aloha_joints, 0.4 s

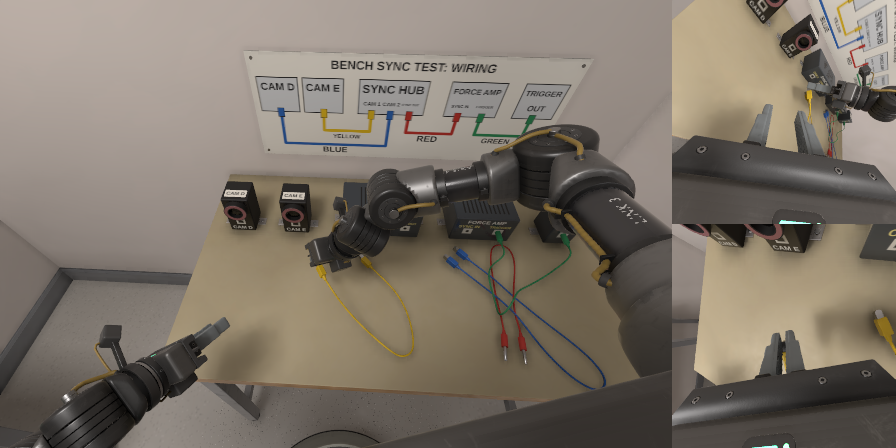R joints 74 25 -105 102 -41 -31 -38, 531 -56 96, 35 37 -86, 24 -92 -30, 7. L joints 14 55 -70 138 17 -42 -98, 383 152 161, 67 -55 -50, -13 -75 65, 32. Torso joints 817. Base. Camera 125 -15 727, 62 -13 -78, -20 -98 0
[0.239, 0.961, -1.230, 2.416, 0.304, -0.741, -1.718, 0.29, 1.292, 0.428, -1.826, 1.782, -0.714, -0.545, -0.661, 0.06, 0.817, 0.000, 0.000, 0.000]

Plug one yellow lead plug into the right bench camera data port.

[0.238, 0.961, -1.230, 2.416, 0.304, -0.742, -1.719, 0.29, 1.172, 0.403, -1.739, 1.846, -0.549, -0.662, -0.543, 0.00, 0.817, 0.000, 0.000, 0.000]
